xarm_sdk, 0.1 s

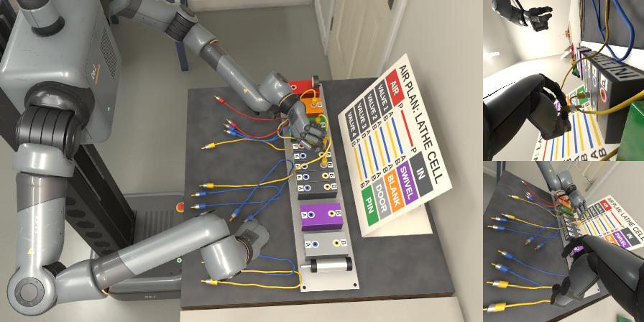R 435 -348 136, -1 0 -100, 57 82 0, 39, tips 17 9 116, 27 84 117, 6 44 75, -13 40 67. L 667 -38 110, 85 -34 -41, 23 93 -29, 2, tips 18 -31 108, 25 -55 110, 6 -45 63, -14 -43 56. Base. Camera 451 -737 1137, -2 54 -84, 100 -4 -5
right.set_servo_cartesian([435.2, -348.3, 135.8, -179.7, -0.5, 145.0])
right.set_gripper_position(342)
right.move_thumb(17.2, 8.9, 115.8)
right.move_index(27.2, 84.0, 116.9)
right.move_middle(5.6, 44.0, 74.6)
right.move_ring(-13.1, 40.1, 66.9)
left.set_servo_cartesian([666.8, -37.9, 110.1, -144.3, 60.1, -162.3])
left.set_gripper_position(17)
left.move_thumb(17.5, -31.2, 108.0)
left.move_index(24.6, -54.5, 109.8)
left.move_middle(5.6, -44.8, 62.7)
left.move_ring(-13.6, -43.2, 56.4)
base.move(0.0, 0.0, 0.0)

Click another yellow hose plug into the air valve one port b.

right.set_servo_cartesian([435.3, -348.1, 136.0, -179.7, -0.5, 145.0])
right.set_gripper_position(344)
right.move_thumb(17.0, 8.5, 116.2)
right.move_index(27.1, 83.6, 116.8)
right.move_middle(5.6, 44.0, 74.7)
right.move_ring(-13.1, 40.1, 67.2)
left.set_servo_cartesian([667.1, -36.9, 98.1, -145.5, 61.4, -163.3])
left.set_gripper_position(0)
left.move_thumb(20.8, -42.5, 103.2)
left.move_index(23.6, -42.5, 100.8)
left.move_middle(5.6, -44.9, 62.6)
left.move_ring(-13.5, -43.2, 55.6)
